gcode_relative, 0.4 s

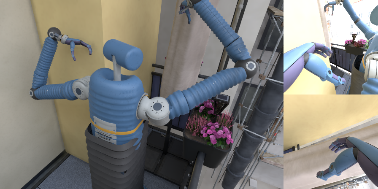R 626 -166 1676, 61 3 -79, 59 65 48, 93, tips 15 -13 141, 23 95 142, 6 95 142, -10 96 137. L 177 402 1408, -18 -63 -75, -81 54 -26, 99, tips 15 16 141, 23 -98 142, 6 -99 142, -10 -99 137. Camera -753 -480 1863, 78 35 -52, 44 -90 6

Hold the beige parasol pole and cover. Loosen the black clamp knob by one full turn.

T1 G91 G1 X27.8 Y63.4 Z-15.3 A-1.4 B-6.4 C6.0 S92.6
T2 G91 G1 X-6.7 Y38.1 Z-86.2 A-9.9 B12.6 C0.2 S99.2
